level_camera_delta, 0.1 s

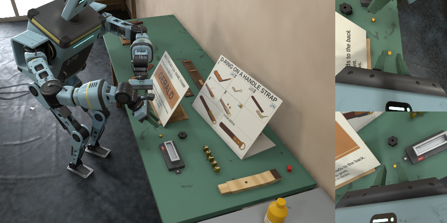R -52 884 1024, 62 79 3, 6 0 -100, 28. L -127 889 1159, 1 78 -62, -100 -1 -3, 28. Base. Camera 967, 0 63 78, 100 0 0

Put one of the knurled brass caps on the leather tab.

R508522490499503500500 L504523488499499499500 B500500500
